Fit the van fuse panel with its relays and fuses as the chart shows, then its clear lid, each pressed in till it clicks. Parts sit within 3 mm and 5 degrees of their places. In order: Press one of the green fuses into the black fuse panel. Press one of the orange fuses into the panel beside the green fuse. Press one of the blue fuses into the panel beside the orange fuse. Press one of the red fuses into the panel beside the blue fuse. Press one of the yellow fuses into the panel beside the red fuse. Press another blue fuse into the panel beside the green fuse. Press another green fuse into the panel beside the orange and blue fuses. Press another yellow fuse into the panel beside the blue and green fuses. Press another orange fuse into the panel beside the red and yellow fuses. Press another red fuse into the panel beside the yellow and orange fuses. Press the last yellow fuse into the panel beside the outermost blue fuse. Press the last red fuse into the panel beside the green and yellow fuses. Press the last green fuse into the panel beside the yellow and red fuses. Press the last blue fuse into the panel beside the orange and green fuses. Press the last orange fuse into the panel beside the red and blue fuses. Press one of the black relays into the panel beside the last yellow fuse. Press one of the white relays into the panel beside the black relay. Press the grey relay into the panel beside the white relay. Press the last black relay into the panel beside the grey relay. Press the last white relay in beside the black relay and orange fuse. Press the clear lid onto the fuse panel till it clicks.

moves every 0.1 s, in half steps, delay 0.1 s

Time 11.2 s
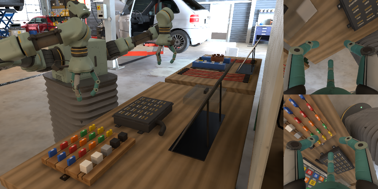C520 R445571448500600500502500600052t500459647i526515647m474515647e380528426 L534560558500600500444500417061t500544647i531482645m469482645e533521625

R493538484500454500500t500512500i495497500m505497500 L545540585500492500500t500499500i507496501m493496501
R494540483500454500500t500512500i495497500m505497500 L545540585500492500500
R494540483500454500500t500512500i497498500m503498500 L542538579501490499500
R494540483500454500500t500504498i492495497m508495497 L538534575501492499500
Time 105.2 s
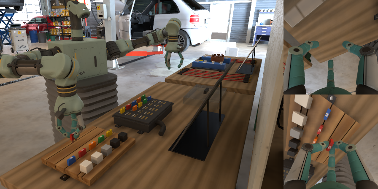C520 R445592417501600500413501549002t500487644i507505644m498505645e375534425 L548572582500600500452500412071t500543646i537478646m463478646e526534645

R577478615
R582488619
R582492622
R582494622
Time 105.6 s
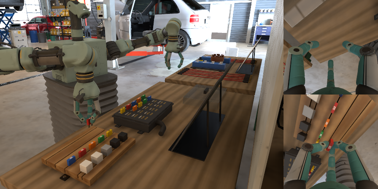C520 R457588434500600499413500549002t500487644i507505644m498505645e389532426 L548572582500600500452500412071t500543646i537478646m463478646e526534645

R582494622
R582496622
R583496621
R582496619
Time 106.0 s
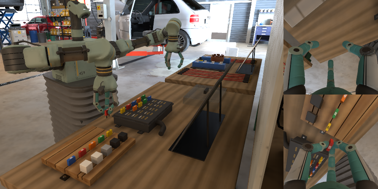C520 R470587452500600499413500549002t500487644i507505644m498505645e406531431 L548572582500600500452500412071t500543646i537478646m463478646e526534645

R576498613
R569506604
R553522582
R538538558
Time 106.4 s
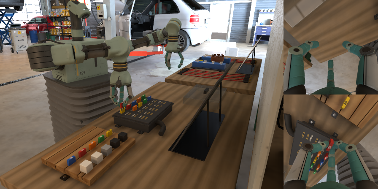C520 R483588469500600499413500549002t500487644i507505644m498505645e422532438 L548572582500600500452500412071t500543646i537478646m463478646e526534645

R520540534
R508536517
R501524507
hold
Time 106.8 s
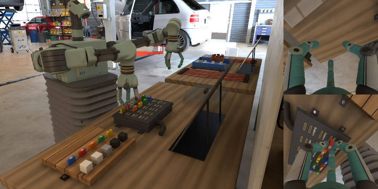C520 R487594475500600500413500549002t500487644i507505644m498505645e426536439 L548572582500600500452500412071t500543646i537478646m463478646e526534645

hold
hold
hold
hold
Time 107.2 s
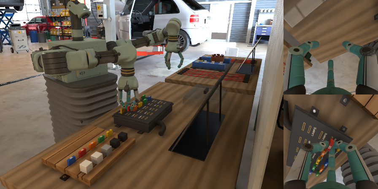C520 R487595475500600500413500549002t500487644i507505644m498505645e426536439 L548572582500600500452500412071t500543646i537478646m463478646e526534645

hold
hold
R496496499
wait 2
R497500500500506500500
R494502503500514500500
R496506504500518500500
R494508503
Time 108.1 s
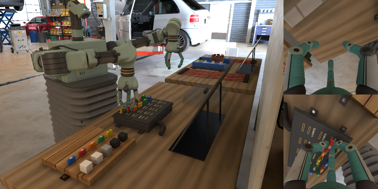C520 R487596475500600500415500553002t500487644i507505644m498505645e426537439 L548572582500600500452500412071t500543646i537478646m463478646e526534645

R496510501
R496512501
R497512500
R497512500
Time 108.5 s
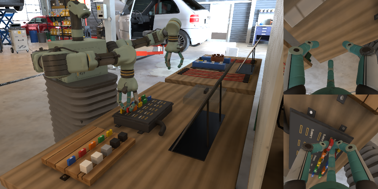C520 R486598476500600500417500556002t500487644i507505644m498505645e426538439 L548572582500600500452500412071t500543646i537478646m463478646e526534645

R497512500
R497516500
R497520497
R497520497
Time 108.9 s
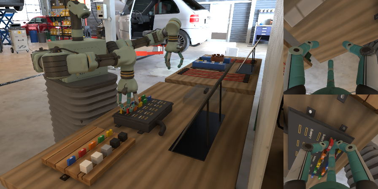C520 R486599476500600500417500556002t500487644i507505644m498506645e426539439 L548572582500600500452500412071t500543646i537478646m463478646e526534645

R497518497
R497520497
R497522497
hold
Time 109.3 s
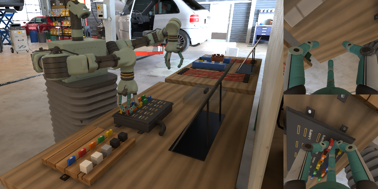C520 R486600476501600500417501556002t500488644i507505644m498506644e426540439 L548572582500600500452500412071t500543646i537478646m463478646e526534645

hold
Rt500534474
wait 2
R497504497t500519489i477486482m523484480
R497498497t500500499i499500500m501500500
Rt500499500i501501500m499501500
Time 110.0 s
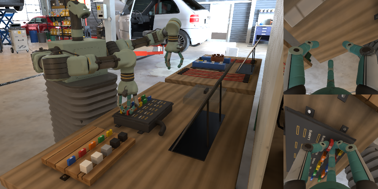C520 R487601476500600500417500556004t500487644i508506644m497507645e427540439 L548572582500600500452500412071t500543646i537478646m463478646e526534645

R496498499t500498500i502501500m498501500
R496496499t500497500m498500499
R494492500t500498500i501500499
R497480500
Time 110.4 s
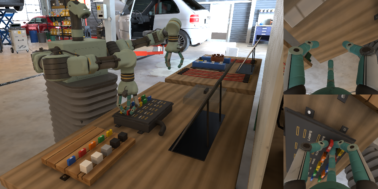C520 R486601476500600500417500556010t500483644i510508644m495509645e426540439 L548572582500600500452500412071t500543646i537478646m463478646e526534645

R496468499t500502500
R490452487500498500500t500503499
R483442469500496500500t500502500i501500501m499499500
R468450436500496500500i502501501m498500500
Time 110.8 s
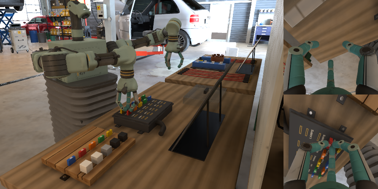C520 R486595474500600500417500555009t500486644i510508644m494508645e425536438 L548572582500600500452500412071t500543646i537478646m463478646e526534645

R452468406500494500500t500497501i504501501m491503501
R440488382500494500500t500496501i505502501m491503501
R435502372500492500500t500496502i504501502m492502502
R437510377t500497501i503501501m495500501
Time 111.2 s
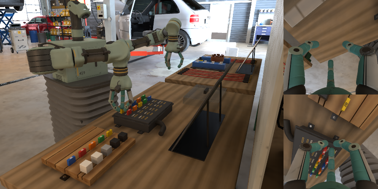C520 R478592458500600500415500552020t500482645i515509646m486510646e412533432 L548572582500600500452500412071t500543646i537478646m463478646e526534645

R441514387500494500500t500498501
R452522406500494500500
R461530426
R472534452500496500500
